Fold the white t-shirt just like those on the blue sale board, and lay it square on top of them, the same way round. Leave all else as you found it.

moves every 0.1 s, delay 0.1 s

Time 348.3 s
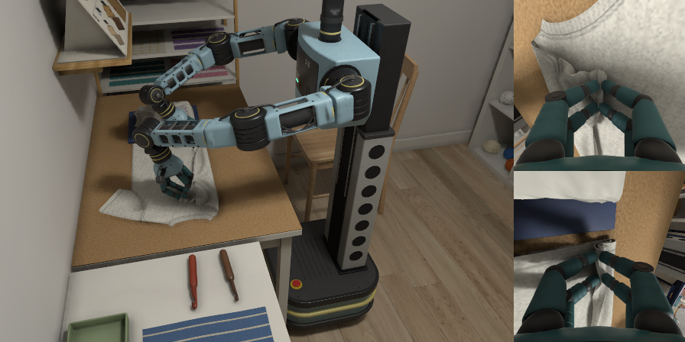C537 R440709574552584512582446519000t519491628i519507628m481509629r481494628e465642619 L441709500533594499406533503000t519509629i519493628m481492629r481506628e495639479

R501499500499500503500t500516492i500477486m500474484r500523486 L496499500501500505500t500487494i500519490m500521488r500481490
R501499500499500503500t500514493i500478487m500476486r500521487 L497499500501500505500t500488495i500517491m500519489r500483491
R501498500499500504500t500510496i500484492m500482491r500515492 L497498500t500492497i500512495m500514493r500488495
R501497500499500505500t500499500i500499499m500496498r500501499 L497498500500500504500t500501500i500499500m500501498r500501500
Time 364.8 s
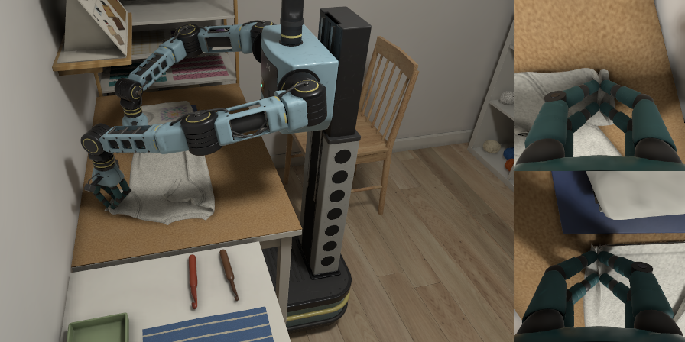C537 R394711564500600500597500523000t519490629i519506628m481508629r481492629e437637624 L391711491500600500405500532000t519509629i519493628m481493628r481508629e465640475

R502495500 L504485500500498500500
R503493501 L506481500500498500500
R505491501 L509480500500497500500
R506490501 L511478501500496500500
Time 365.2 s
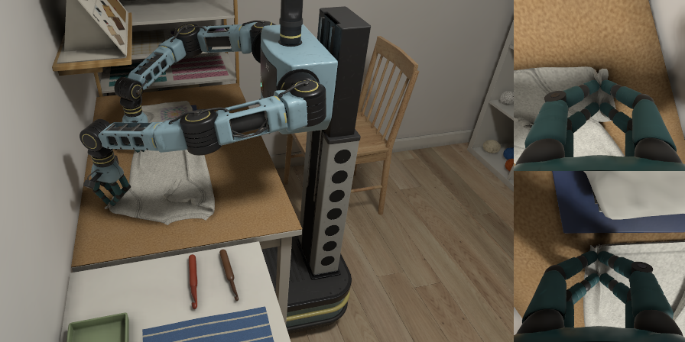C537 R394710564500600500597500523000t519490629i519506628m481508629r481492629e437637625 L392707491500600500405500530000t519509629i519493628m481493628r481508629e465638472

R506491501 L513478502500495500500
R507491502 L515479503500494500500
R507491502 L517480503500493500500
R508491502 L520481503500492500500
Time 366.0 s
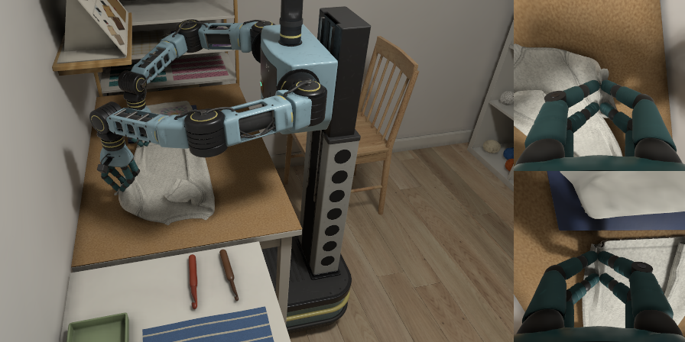C537 R398705565500600500597500523000t519490629i519506628m481508629r481492629e438634629 L401695493499600500401499516000t519509629i519493628m481493628r481508629e470631460

R511494503499500506500 L527488505498488503500
R512495502498500507500 L528489505498488504500
R511496503498500507500t500521488 L528490505498488504500
R511497502498500507500 L527493505498488504500
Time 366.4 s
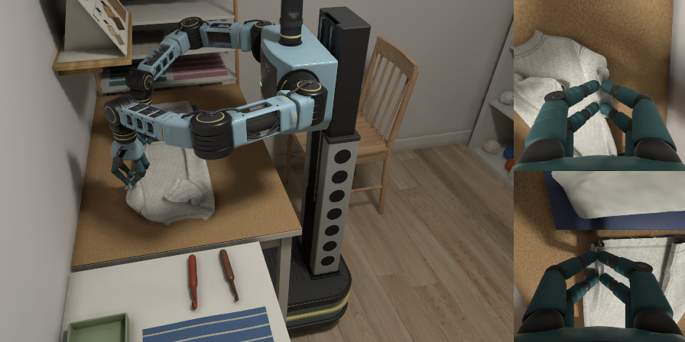C537 R401703566494600499597506523000t519490629i519506628m481508629r481492629e439633633 L409691494496600498400496504000t519509629i519493628m481493628r481508629e475628453

R511497502498500507500 L525494505498489504500
R509498501499500506500 L522496504498490503500
R508498502499500504500 L518497504499492503500
R505499501500500503500 L513498503
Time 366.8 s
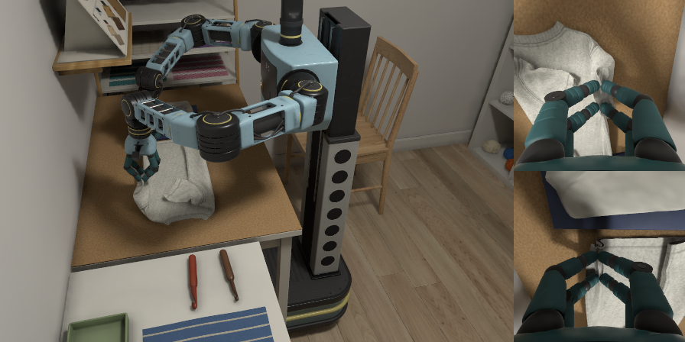C537 R404702566486599497596514522000t519490629i519505628m481508629r481492629e441633637 L416689496491599494401491492000t518509629i519493628m481493628r481508629e478626448

R504499501 L509499502500497501500
R503499500500500501500 L506499501500498500500
hold
R501500500
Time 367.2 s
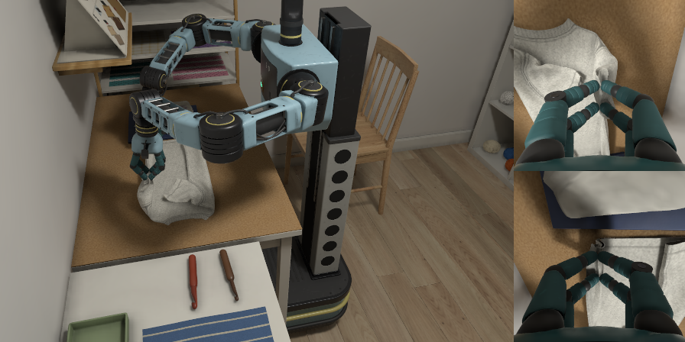C537 R405702566484599497596517522000t519490629i519505628m481508629r481492629e442633638 L419689496490599494401489487000t518509629i519493628m481493628r481508629e480626447

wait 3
R501499500
L500500500
hold
hold
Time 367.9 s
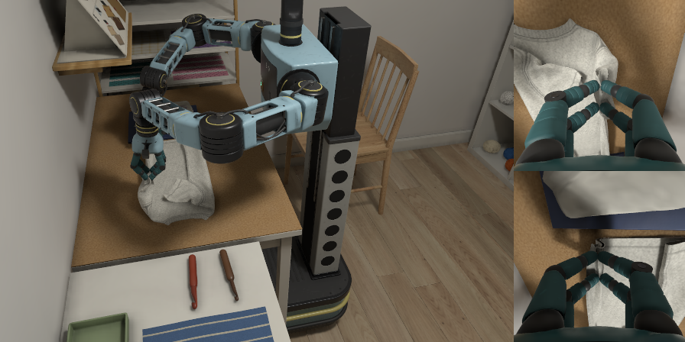C537 R405702566484599496596517522000t519490629i519505628m481508629r481492629e442633638 L420689496490599493401489487000t518509629i519493628m481493628r481508629e480626447

hold
R502498501499500501500 L502499501500499501500
R503497501499500502500 L504498501499499502500
R504497501499500503500 L508498502499497502500
R505497501499500503500 L511499502499496503500
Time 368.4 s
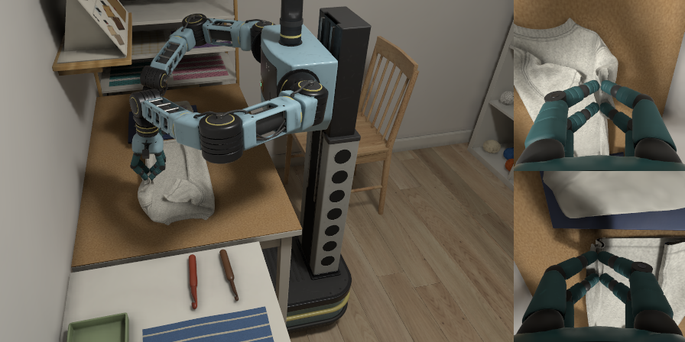C537 R405702567483598496596518522000t519490629i519505628m481508629r481492629e442633639 L420689497490599493402489486000t518509629i519493628m481493628r481508629e480626447

R506499501499500504500 L515500503499494503500
R507499502499500505500 L518501504499492503500
R509500502499500506500 L521503504499491504500
R510501502499500506500 L524504504499490505500
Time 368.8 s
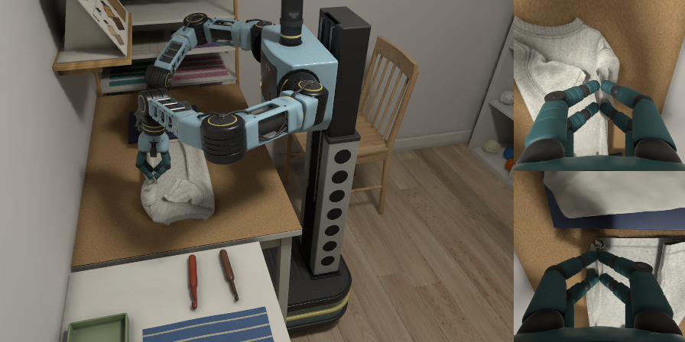C537 R406701567479598495595522522000t519490629i519505628m481508629r481492629e443632641 L423688497487599491403485481000t518509629i519493628m481493628r481508629e481625445

R510502502499500506500 L525506505499489505500
R510502502499500507500 L525507505500489505500
R509502502499500507500 L523508505500490505500e505500495
R509503502498500507500 L522508505500490505500
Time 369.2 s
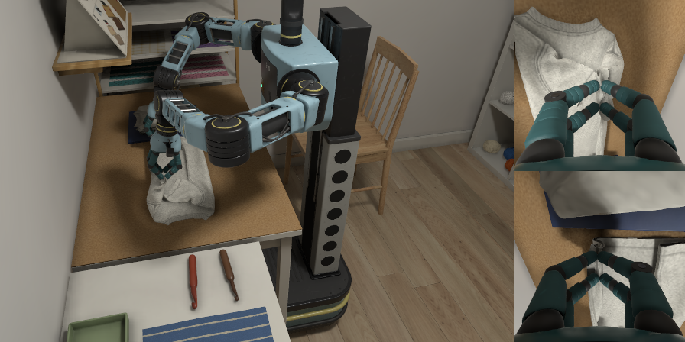C537 R409702568472596494593528522000t519490629i519505628m481508629r481492629e444633643 L430690499482598488407480470000t518509629i519493628m481493628r481508629e484626443

R509503502498500507500 L521509504499491505500
R508504502498500507500 L521510504499491505500
R508504502499500507500 L520511504499492505500
R507504501499500507500 L519511504499492505500
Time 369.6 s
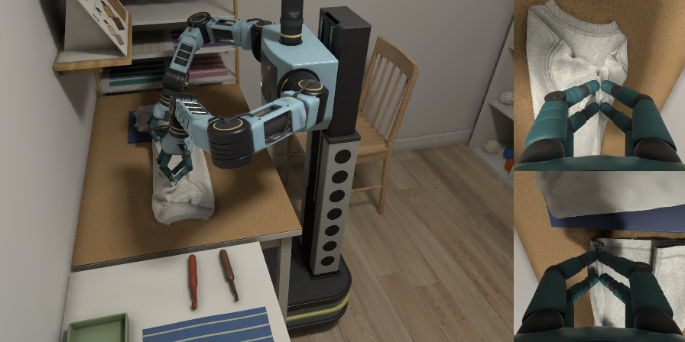C537 R411703568465593492591536521000t519490629i519505628m481507629r481492629e446633645 L437693500478597486411474461000t518509629i519493628m481493628r481508629e485626442

R507505501499500507500 L517512503499493505500
R506505501498500507500 L515512503499493505500
R506505501498500507500m500470479 L513512503499494505500
R505504501498500506500 L511511502499495505500
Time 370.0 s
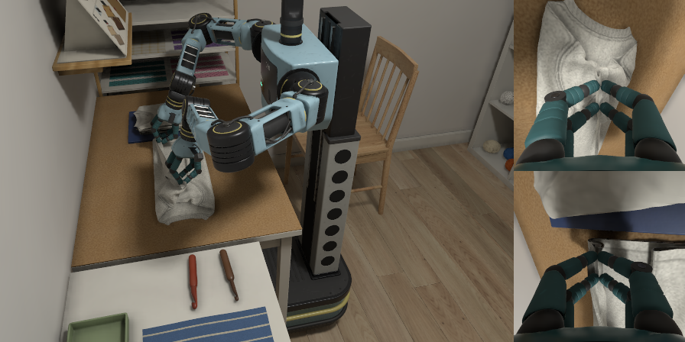C537 R413704568458590491588543520000t519490629i519505628m481507629r481492629e447635647 L442697501474595483417469455000t518509629i519493628m481493628r481508629e485628442

R504504501499500505500 L509510502500496504500
R503504500499500504500 L508509501500497503500
L506507501500498502500
R502502500499500502500
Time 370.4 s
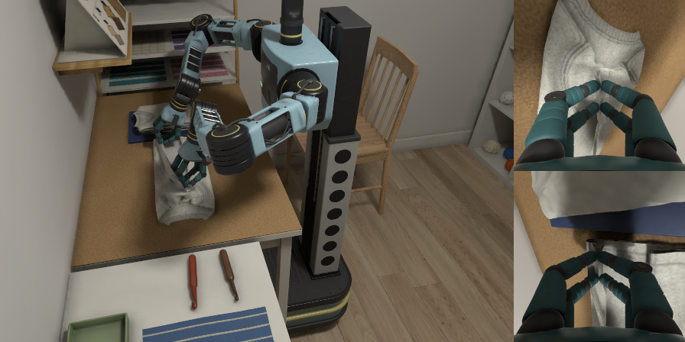C537 R414706569453587489585549520000t519490629i519505628m481507628r481492629e448636648 L445700502470594481420465451000t518509629i519493628m481493628r481508629e485630442

L502502500499499501500
R502500500500500501500
hold
hold
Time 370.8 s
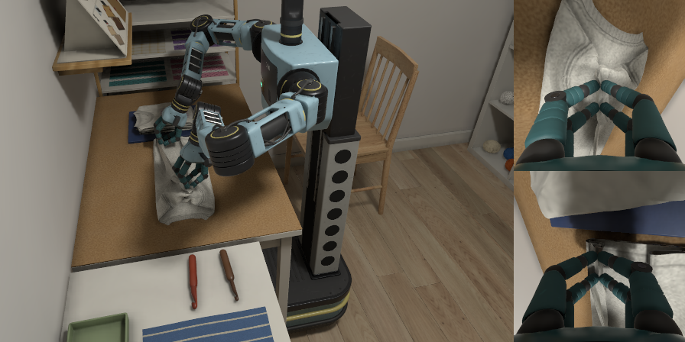C537 R414706569451587488584550519000t519490629i519505628m481507628r481492629e448637648 L445701502469593480421463450000t518509629i519493628m481493628r481508629e484631442

hold
R500499500 L501500500
R499499500500500501500 L501501500500500501500
R497499500 L501502499
R495499499499500502500 L501504499500500502500
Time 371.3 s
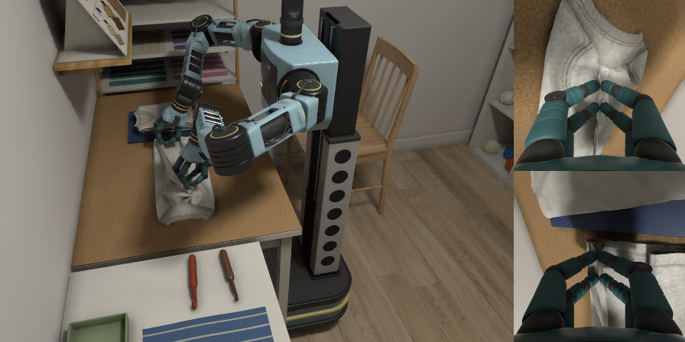C537 R414706569451586489584550519000t519490629i519505628m481507628r481492629e448637648 L445701502469593480422463450000t518509629i519493628m481493628r481508629e484631443

R494498499499499503500 L502505499500499502500
R494498499499499504500 L502506499499499503500
R495499499 L501506499
R496500499500500503500 L501506499499500502500
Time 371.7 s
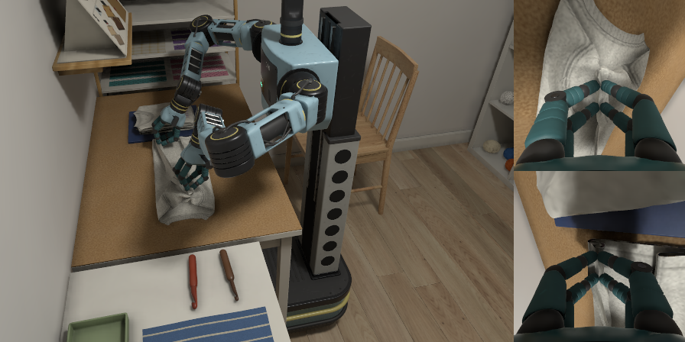C537 R412706568449585488583553520000t519490629i519505628m481507628r481492629e448637648 L445703502468592479423461450000t518509629i519493628m481493628r481508629e484632442

R497501499500500503500 L501506500499500502500
R497503499499500503500e498500497 L501506500
R498505499499500503500 L501506500499500502500e497501503
R498505500499500503500 L501505500
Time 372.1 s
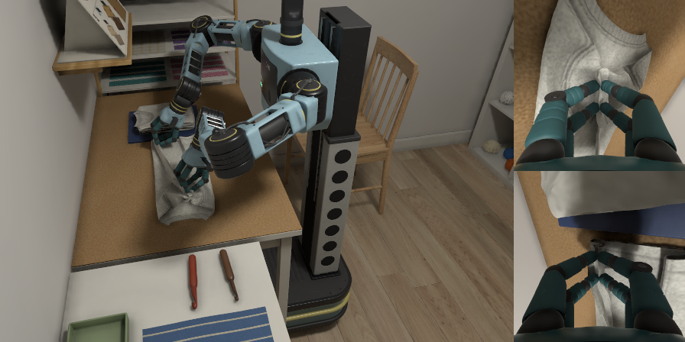C537 R410707568446583487581555519000t519490629i519505628m481507628r481492629e447637647 L445705501466591478424459450000t518509629i519493628m481493628r481508629e484633443

R500505500 L501504500
R500504500
R501502500500500501500r500532478
R501501500
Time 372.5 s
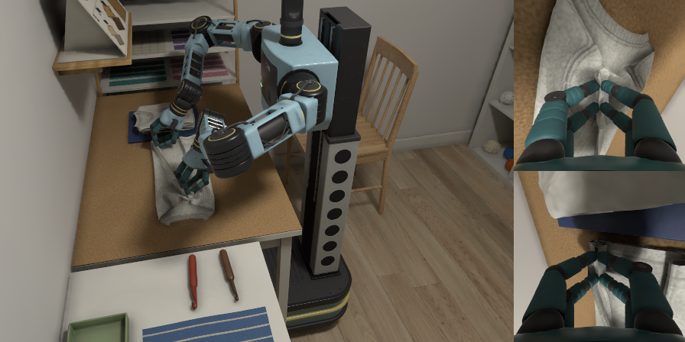C537 R410708568444582487580557519000t519490629i519505628m481507628r481492629e447638647 L445706501465591478424458451000t518509629i519493628m481493628r481508629e483633443

hold
L501500500
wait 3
R502499500500500499500t500520489i500473482m500471481r500531479 L502500500501499499500i500528481m500529480
R503499500500501498500t500519490i500475483m500472482r500529481 L503499500501499498500t500481490i500528482m500528481r500471481
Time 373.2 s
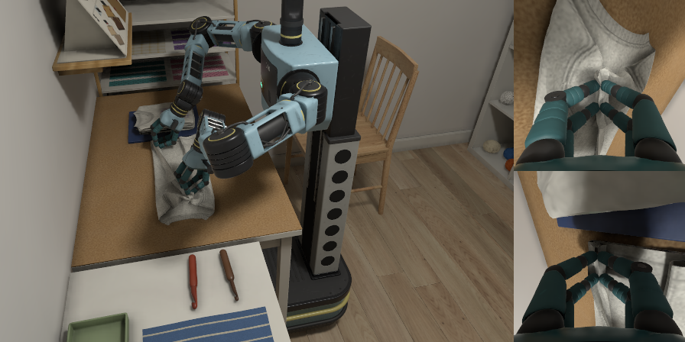C537 R410709568444582487579558519000t519490629i519505628m481507628r481492629e447638647 L445707501465591478424458451000t518509629i519493628m481493628r481508629e483633443

Rt500517491i500477486m500475485r500526484 L503499501502500496500t500483491i500525484m500525484r500473483
R503499500501501497500t500514493i500481489m500479488r500522487 L503499501502500496500t500485493i500522488m500522487r500477487
R503498500501500497500t500513494i500483491m500481490r500520489 L503499501503500495500t500486494i500520489m500520489r500478488
R502498500501500496500t500509497i500489495m500487494r500515493 L504499501503500496500t500490496i500514493m500514493r500484492
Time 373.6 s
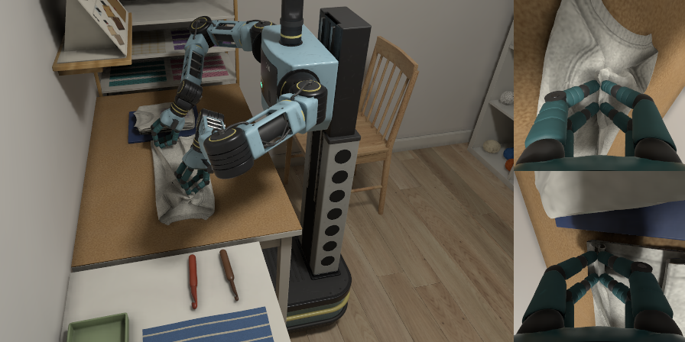C537 R411708568446583488581555519000t519490629i519505628m481507629r481492629e447638647 L446707502468592479423462449000t518509629i519493628m481493628r481508629e484633443

R502498500501500495500t500499500i500502501m500500499r500501499 L504498501503500496500t500501500i500501499m500501499r500498499
R501497500501500495500t500494502i500511503m500509502r500492502 L504498502503500496500t500508502i500491502m500491502r500508502
R501497500501500495500t500491502i500514503m500512503r500489502 L503498501503500495500t500511502i500488502m500487502r500511502
R501497500501500495500t500490501i500514502m500513502r500488501 L503498501503500495500t500511502i500487503m500486503r500513503
